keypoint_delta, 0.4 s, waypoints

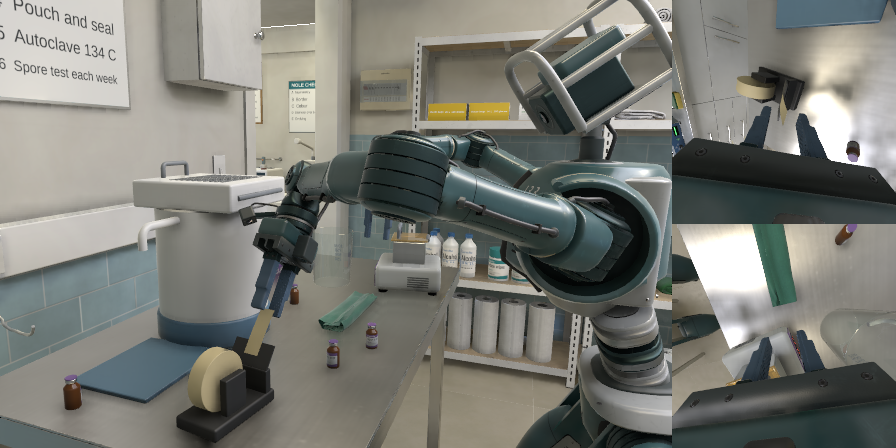R 101 228 1174, -9 99 -13, -93 -4 37, 36. L -101 249 714, -27 84 -47, 41 54 74, 36. Base. Camera 379, 0 17 99, 100 -1 0

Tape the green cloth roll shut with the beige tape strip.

R500500500 L500511503493494486495488490 B500500500
